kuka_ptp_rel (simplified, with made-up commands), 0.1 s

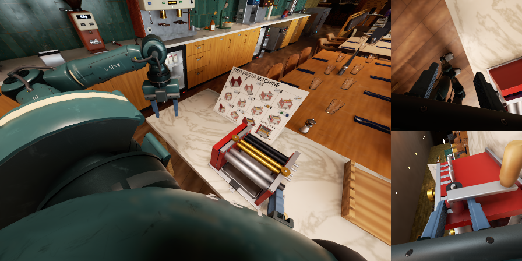R joints 30 32 -97 118 -63 -72 -174, 370 -8 118, 93 36 -4, -4 -2 -100, 34. L joints 102 106 -88 130 -83 102 -99, 260 423 262, 0 -1 -100, 82 -57 0, 60. Torso joints 493. Base. Head 48 46. Camera 83 60 571, 46 52 -72, 75 -66 0

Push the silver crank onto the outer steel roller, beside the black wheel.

R: PTP_REL {A1 -0.03, A2 0.09, A3 -0.06, A4 0.13, A5 -0.14, A6 -0.07, A7 0.00}
L: PTP_REL {A1 0.07, A2 0.20, A3 0.10, A4 0.22, A5 0.06, A6 0.08, A7 0.03}
SET_base({forward -1.5, left -0.5, turn_left -0.02})
